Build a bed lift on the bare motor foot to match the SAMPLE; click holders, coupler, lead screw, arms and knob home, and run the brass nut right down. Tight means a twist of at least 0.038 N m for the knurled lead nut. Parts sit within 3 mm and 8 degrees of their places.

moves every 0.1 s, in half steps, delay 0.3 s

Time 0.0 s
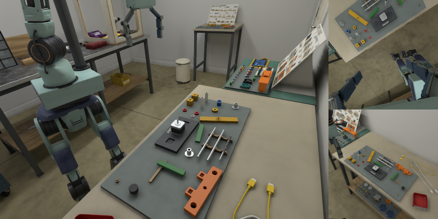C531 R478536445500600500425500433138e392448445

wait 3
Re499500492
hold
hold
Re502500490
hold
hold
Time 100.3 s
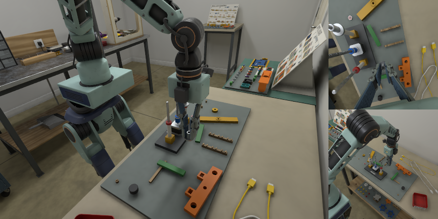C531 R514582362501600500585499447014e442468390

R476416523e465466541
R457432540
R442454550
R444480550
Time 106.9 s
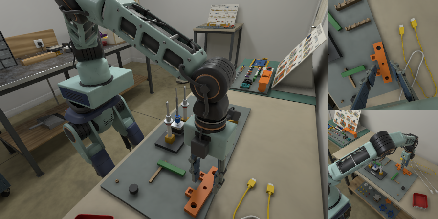C531 R521603328501600500579500439046e453496371

hold
hold
R500498500500502500460
R500500500500502500460
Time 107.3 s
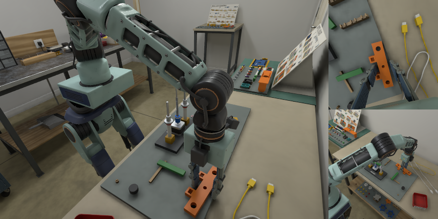C531 R521607328501600500579500439046e453497370

R502500500500500500460
R500500500500500500462
R500500500
hold
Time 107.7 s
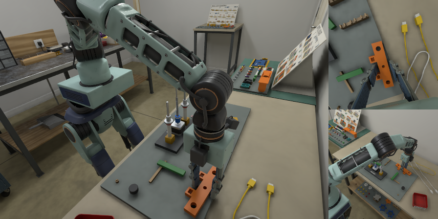C531 R521607328501600500579499438038e453497370

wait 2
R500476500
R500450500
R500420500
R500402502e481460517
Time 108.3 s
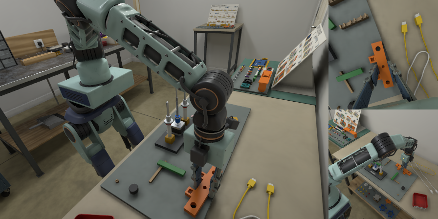C531 R521607328501600500579500438032e453496371

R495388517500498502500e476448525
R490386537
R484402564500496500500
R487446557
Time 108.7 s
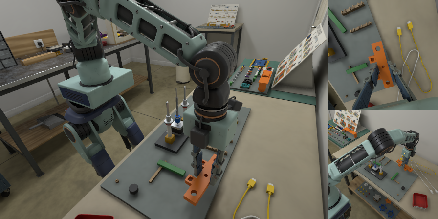C531 R521588329501600500579499439025e449486375

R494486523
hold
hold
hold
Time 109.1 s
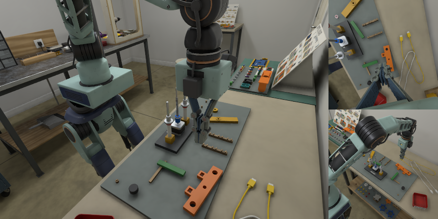C531 R518571339502600499580498440000e444475382

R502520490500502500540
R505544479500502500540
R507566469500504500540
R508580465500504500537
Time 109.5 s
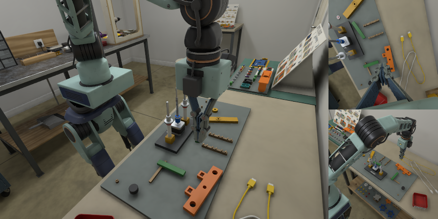C531 R518571339501600500580499440000e444476382

R509586465500504500500
R509582469500504500500
R505566483
R501548492
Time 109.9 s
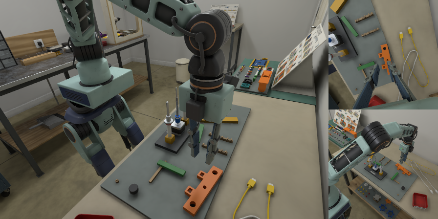C531 R520587332501600500578500438043e450487375

R500524498
hold
hold
hold
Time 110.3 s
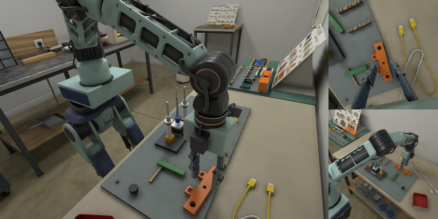C531 R521599329501600501577500437046e452493372

hold
R500516500
R500532500
R500534500
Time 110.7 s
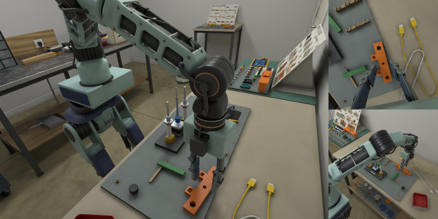C531 R521600329501600500578499437046e452493372

R500522500
hold
R500504500
hold
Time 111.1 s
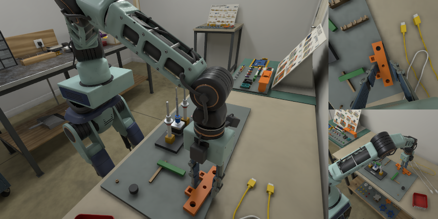C531 R521606329501600500577500437046e453496371

R500500500500500500460
R500500500500500500460
R500500500500500500460
R500500500500500500460
hold
